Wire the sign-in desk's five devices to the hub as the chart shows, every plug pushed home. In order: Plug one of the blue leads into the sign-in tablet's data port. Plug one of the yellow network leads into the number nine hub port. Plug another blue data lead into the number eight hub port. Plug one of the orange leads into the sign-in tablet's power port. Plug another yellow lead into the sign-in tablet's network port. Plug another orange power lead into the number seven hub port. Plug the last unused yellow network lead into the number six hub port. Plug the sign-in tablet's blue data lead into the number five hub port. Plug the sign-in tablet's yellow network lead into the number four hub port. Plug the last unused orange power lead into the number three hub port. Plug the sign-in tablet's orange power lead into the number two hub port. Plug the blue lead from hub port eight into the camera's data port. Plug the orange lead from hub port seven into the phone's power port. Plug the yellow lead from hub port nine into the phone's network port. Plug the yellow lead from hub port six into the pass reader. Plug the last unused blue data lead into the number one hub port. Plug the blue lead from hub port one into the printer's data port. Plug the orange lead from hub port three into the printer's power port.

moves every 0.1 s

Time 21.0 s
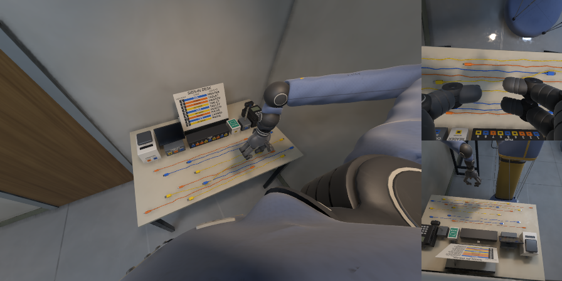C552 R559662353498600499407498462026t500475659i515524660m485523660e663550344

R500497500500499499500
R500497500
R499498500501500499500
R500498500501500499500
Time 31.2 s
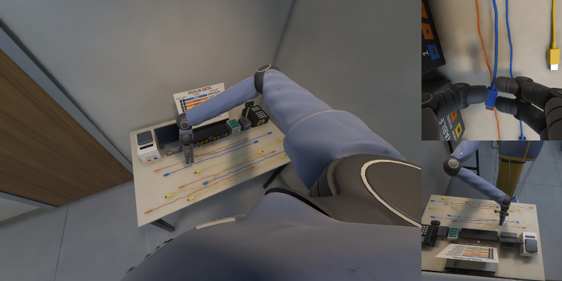C552 R464715381493599512514513402007t500484658i515512660m485516660e563579393

R494489500501518500500
R492491500501518500500t500511494i500492496
R490493501500518500500e486501500
R489496502500518500500t500512493i500491495m500489494
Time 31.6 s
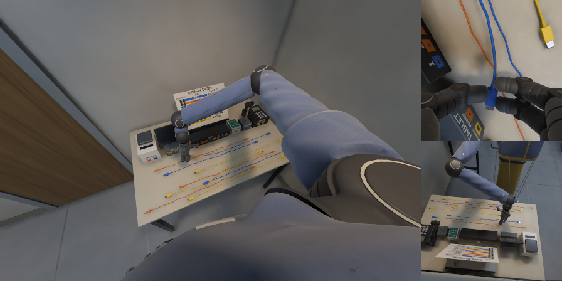C552 R461711382497599514487514402007t500485659i515512660m485516661e558579393

R489500502501518500500
R490504501501518500500t500513492i500490494m500488493
R493507501500518499500
R494509500500517500500
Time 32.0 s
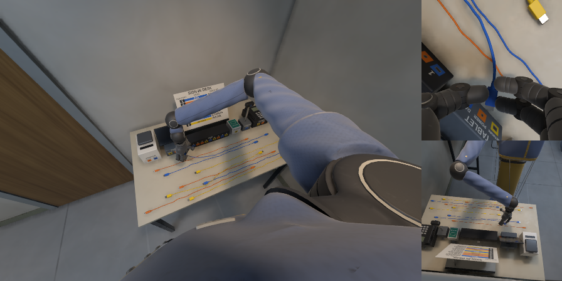C552 R457713383501599515460514409007t500485659i515512660m485516661e552583392

R495509500501517500500t500514491i500489494m500487493
R497510499501518500500
R498510499501518500500e490511497
R498510500501518500500t500515490i500489493m500486492e490510497
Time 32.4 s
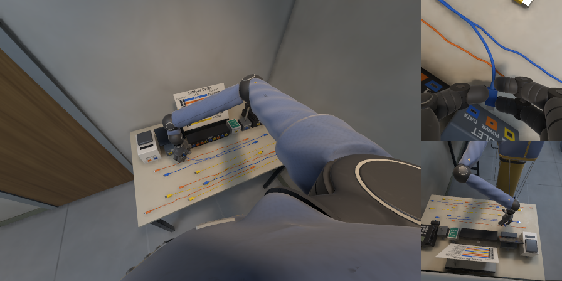C552 R456718383505599515438515423007t500485659i515512660m485516661e547588391

R497510501501518500500e489508497
R497510501501518500500t500516489i500488492m500485491e486500499
R497509502501518500500e484498499
R496508506500515500500e488503498
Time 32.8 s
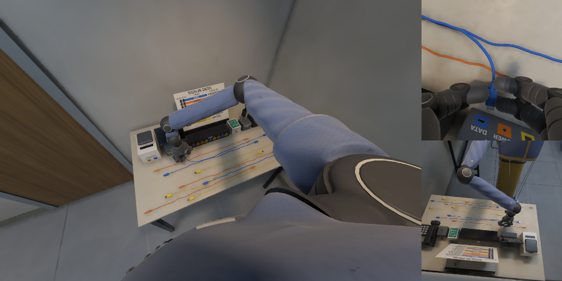C552 R455723385509599514419516443007t500485659i515512660m485516660e542589390

R494508511500510500500e491507497
R493508513500505500500e491507497
R493504514
R495501510
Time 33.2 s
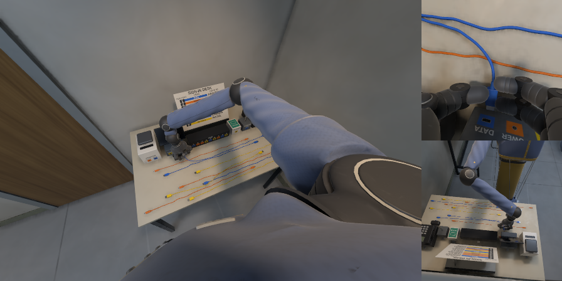C552 R453726390511599513414516452007t500485659i515512660m485516660e538591389

R497499504
hold
R500498499
hold
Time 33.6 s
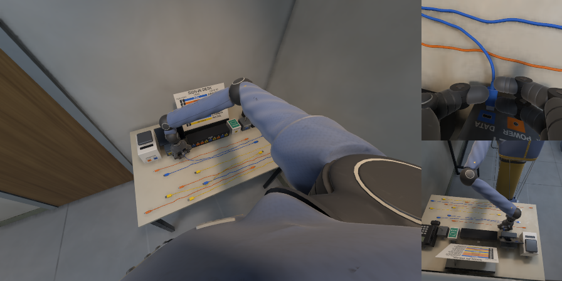C552 R452726392510599513414515451007t500485659i515512660m485516660e538591389

hold
R498498501499503500500
R497498503498505499500
R497498503498506499500
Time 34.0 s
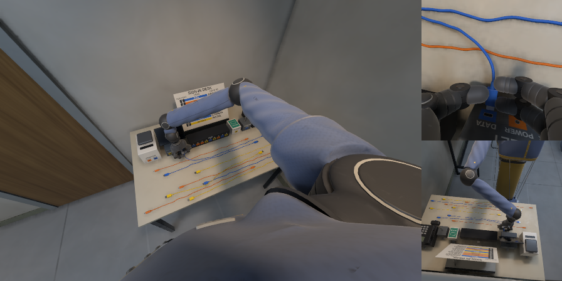C552 R452726393511599511412515455007t500485659i515512660m485516660e537591389

R498498503498505499500
R498499502499503500500
R499499500
hold
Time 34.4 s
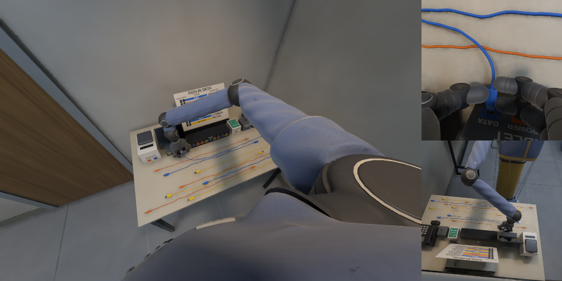C552 R451726394512599508410515459007t500485659i515512660m485516660e536592389

hold
R498498500
R498497502
R498498502500500499500
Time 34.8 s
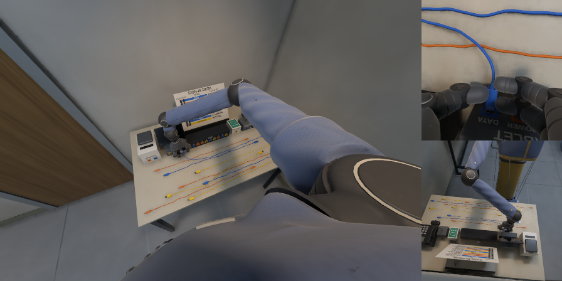C552 R451726394512599509410515459007t500485659i515512660m485516660e536592389

R498498502
R498499502
R499498503
Rt500517489i500493497m500482491
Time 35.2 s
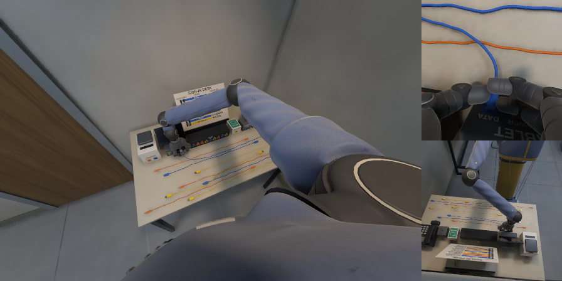C552 R450726396513599508410515459000t500487658i515502653m485517661e535591389

hold
Rt500515491i500497500m500479489
hold
Rt500515490i500496499m500477488
